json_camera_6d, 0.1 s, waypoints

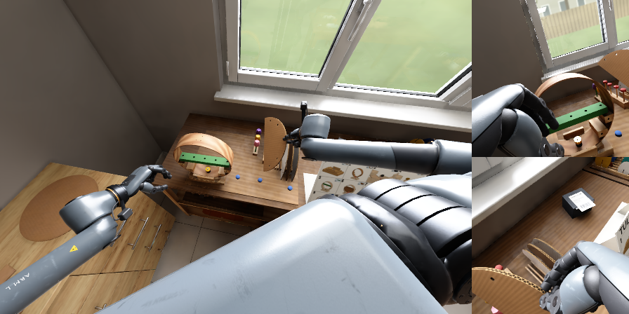R 227 -79 690, -52 7 85, 85 10 51, 1, tips 17 38 123, 24 55 125, 6 56 123, -13 42 57. L -255 88 567, 43 28 86, -10 96 -27, 20, tips 17 -29 124, 25 -65 125, 6 -65 125, -13 -40 67. Base. Head -25 56. Camera 813, 0 -56 -83
{"right": {"position": [0.227, -0.079, 0.690], "rotation": [0.047, -0.993, 0.111, 0.854, 0.097, 0.511], "gripper": 0.001, "thumb": [0.017, 0.038, 0.123], "index": [0.024, 0.055, 0.125], "middle": [0.006, 0.056, 0.123], "ring": [-0.013, 0.042, 0.057]}, "left": {"position": [-0.255, 0.088, 0.567], "rotation": [0.898, -0.033, -0.438, -0.096, 0.958, -0.270], "gripper": 0.020, "thumb": [0.017, -0.029, 0.124], "index": [0.025, -0.065, 0.125], "middle": [0.006, -0.065, 0.125], "ring": [-0.013, -0.040, 0.067]}, "base": [0.000, 0.000, 0.000], "head": [-0.435, 0.975]}

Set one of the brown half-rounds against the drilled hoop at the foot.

{"right": {"position": [0.210, -0.046, 0.670], "rotation": [0.034, -0.997, -0.077, 0.687, -0.032, 0.725], "gripper": 0.000, "thumb": [0.018, 0.053, 0.118], "index": [0.023, 0.048, 0.122], "middle": [0.006, 0.050, 0.121], "ring": [-0.013, 0.041, 0.057]}, "left": {"position": [-0.223, 0.072, 0.566], "rotation": [0.856, -0.142, -0.497, -0.034, 0.944, -0.329], "gripper": 0.019, "thumb": [0.017, -0.029, 0.124], "index": [0.025, -0.065, 0.125], "middle": [0.006, -0.065, 0.125], "ring": [-0.013, -0.040, 0.068]}, "base": [0.000, 0.000, -0.001], "head": [-0.423, 0.973]}
